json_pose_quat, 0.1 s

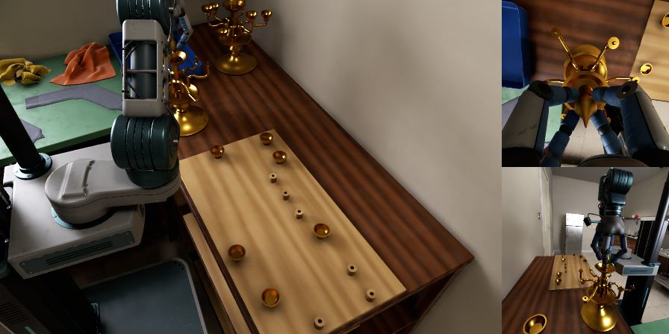R 362 403 290, 0 0 -100, -51 -86 0, 33, tips 0 -26 157, 26 0 158, 0 25 158, -26 0 157. Base. Camera 223 -656 853, 24 65 -72, 94 -35 -1
{"arm": {"position": [0.362, 0.403, 0.290], "rotation": [0.001, 0.965, -0.262, 0.000], "gripper": 0.033, "thumb": [0.000, -0.026, 0.157], "index": [0.026, 0.000, 0.158], "middle": [0.000, 0.025, 0.158], "ring": [-0.026, 0.000, 0.157]}, "base": [0.000, 0.000, 0.000]}

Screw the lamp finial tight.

{"arm": {"gripper": 0.023, "thumb": [0.000, -0.022, 0.157], "index": [0.022, 0.000, 0.158], "middle": [0.000, 0.021, 0.158], "ring": [-0.021, 0.000, 0.157]}}
